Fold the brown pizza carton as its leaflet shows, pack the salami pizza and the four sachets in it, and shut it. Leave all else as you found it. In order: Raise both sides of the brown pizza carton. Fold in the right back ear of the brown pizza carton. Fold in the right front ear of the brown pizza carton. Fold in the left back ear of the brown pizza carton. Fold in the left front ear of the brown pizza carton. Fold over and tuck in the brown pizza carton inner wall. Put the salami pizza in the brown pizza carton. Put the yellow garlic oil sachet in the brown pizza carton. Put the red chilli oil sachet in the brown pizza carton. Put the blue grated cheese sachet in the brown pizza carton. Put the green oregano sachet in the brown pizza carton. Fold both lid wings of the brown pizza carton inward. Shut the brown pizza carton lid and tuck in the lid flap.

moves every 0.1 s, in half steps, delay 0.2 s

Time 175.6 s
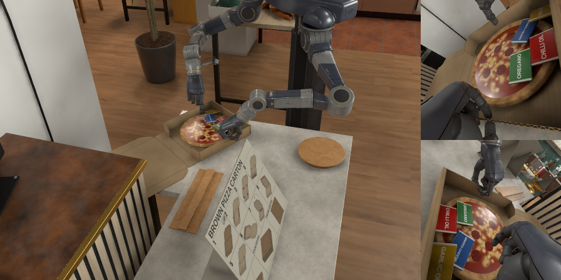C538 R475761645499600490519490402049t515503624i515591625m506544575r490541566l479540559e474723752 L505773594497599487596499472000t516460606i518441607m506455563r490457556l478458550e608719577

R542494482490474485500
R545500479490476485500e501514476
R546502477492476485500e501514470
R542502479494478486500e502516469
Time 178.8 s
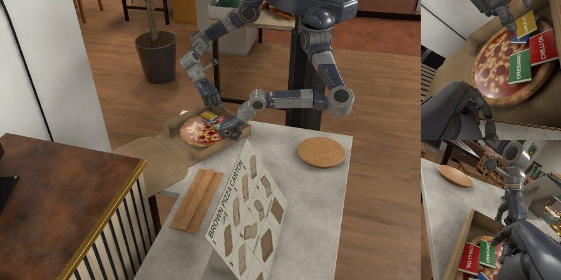C538 R492761643521596482544474414049t515503624i515591625m506544575r490541566l479540559e477730748 L505773594497599487596499471000t517460606i518441607m506455563r490457556l478458550e608719577

hold
hold
hold
R501498501
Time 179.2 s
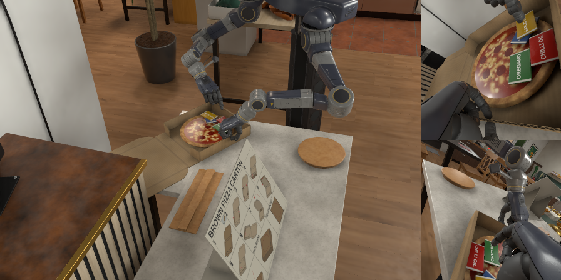C538 R493760644521596483545475414049t515503624i515591625m506544575r490541566l479540559e477730749 L505773594497599487596499471000t517460606i518441607m506455563r490457556l478458550e608719577

R501508501
R503528506499500501500
R503540506
R502540504
R501538501
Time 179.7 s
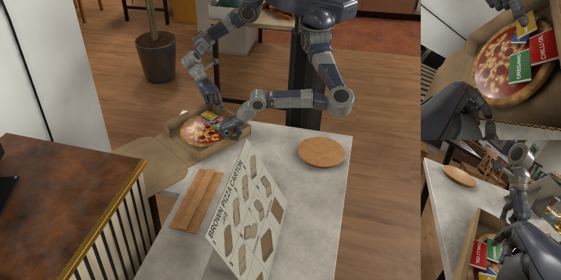C538 R493766645521596482545474414049t515503624i515591625m506544575r490541566l479540559e480733750 L505773594497599487596499471000t517460606i518441607m506455563r490457556l478458550e608719577

R501536501e510510501
R500528497
R498512487
R497502480
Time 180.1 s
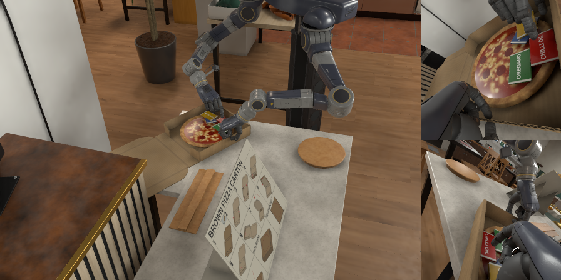C538 R493773645521596482545474414049t515503624i515591625m506544575r490541566l479540559e482735750 L505773594497599487596499471000t517460606i518441607m506455563r490457556l478458550e608719577

R495498479
R495498479
R495498479t499502500
R497496486
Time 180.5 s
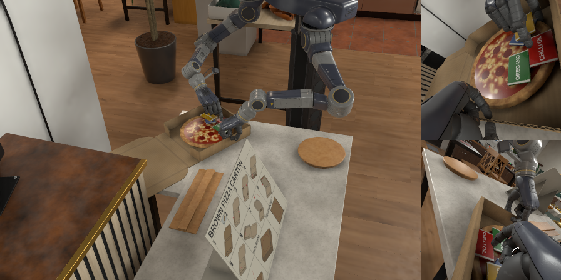C538 R492773640521596483545475414051t516501624i515591625m506544575r490541566l479540559e480735746 L505773594497599487596499471000t517460606i518441607m506455563r490457556l478458550e608719577

R501492499 Lt506491496i502510494
R503478506t498502500
R504458507
R503440506t500500501e480474506
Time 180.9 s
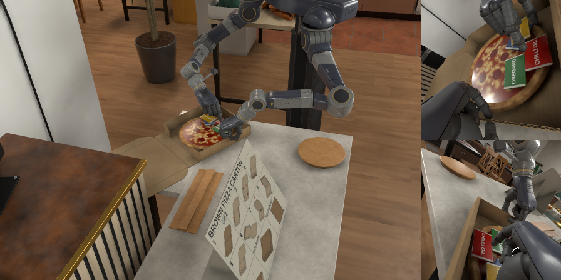C538 R491771639521596482545474414049t515503624i515591625m506544575r490541566l479540559e479734744 L505773594497599487596499471000t517460606i518441607m506455563r490457556l478458550e608719577

R503432503t501500500e476468502
R501446501e482476499
R501474501e493490499
Re499498499
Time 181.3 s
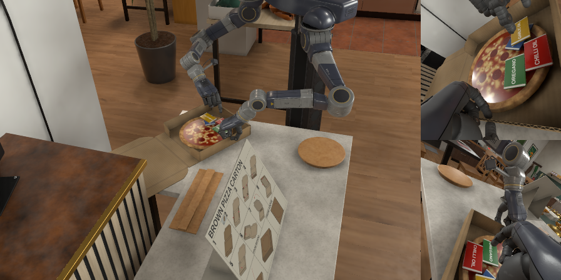C538 R491759639521596482545474414049t515503624i515591625m506544575r490541566l479540559e475728745 L505773594497599487596499471000t517460606i518441607m506455563r490457556l478458550e608719577

hold
hold
hold
R500474500499502501500t500501499i500496496 L503502500t505493497i502508496
R493450502497506500500t500505493i500494493 Lt502498499i501503499
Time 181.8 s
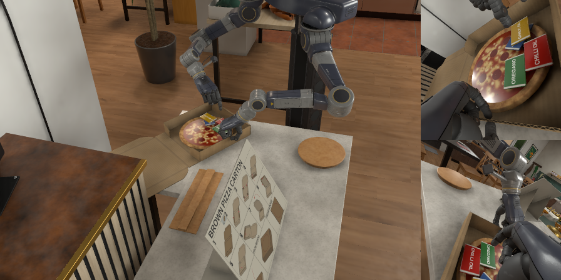C538 R491758640521596482545474414049t515503624i515591625m506544575r490541566l479540559e475728745 L505773594497599487596499471000t517461606i518441607m506455563r490457556l478458550e608719577

R469450507494516500500i500495492 Lt500501500i500499500
R441466510489530500500t500504493i500497493e507496537 Lt499502500i499498500
R418478514484542502500t500503497i500500499 L503500500t499504500i499496500
R404486517483548503500t500506498i500495499m501500499r500500499l500500499 L501494501t500505500i499495500
